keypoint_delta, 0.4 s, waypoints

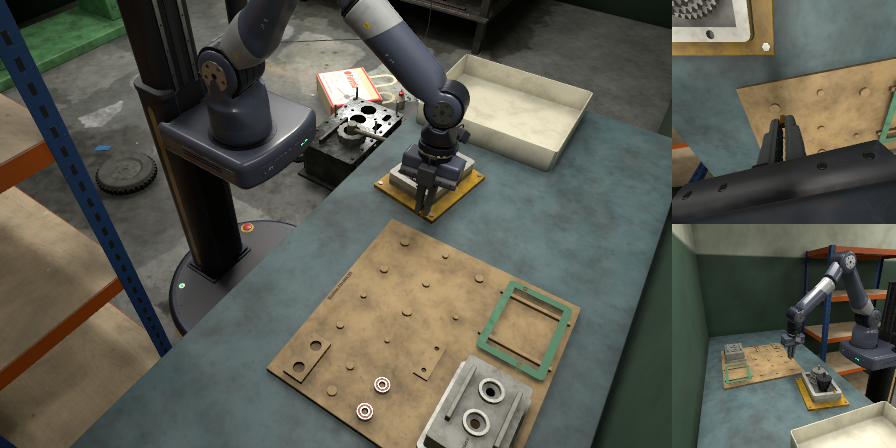R 178 701 699, -7 99 -15, 88 -1 -47, 7. Base. Camera 811, 0 73 68, 100 0 0

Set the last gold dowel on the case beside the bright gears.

R508501597504501500492501505 B500500500
